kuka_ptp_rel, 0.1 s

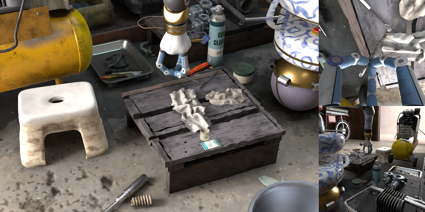R joints -14 83 49 75 -69 54 -7, 462 366 167, -1 0 -100, 6 100 0, 4, tips 0 -16 133, 6 4 133, -6 4 133. Torso joints 22. Camera 96 1544 949, 27 -76 -59, -94 -33 0

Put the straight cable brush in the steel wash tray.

GRIP(0.0)
SET_middle({middle_x 1.3, middle_y -1.0, middle_z -0.8})
